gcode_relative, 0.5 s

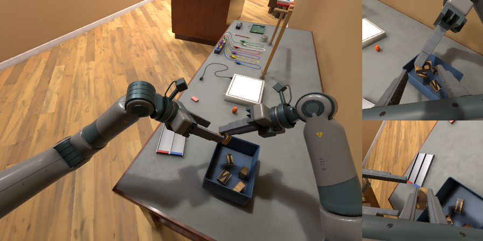R 636 -255 191, 15 68 -72, 30 -73 -62, 22. L 606 -208 216, 30 -73 -62, -82 -53 23, 74. Camera 245 -188 648, 65 15 -74, 23 -97 1

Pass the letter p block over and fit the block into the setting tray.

T1 G91 G1 X0.0 Y0.3 Z-0.1 A0.0 B0.0 C0.0 S0.0
T2 G91 G1 X8.4 Y-25.3 Z-22.4 A0.0 B0.5 C0.5 S74.0
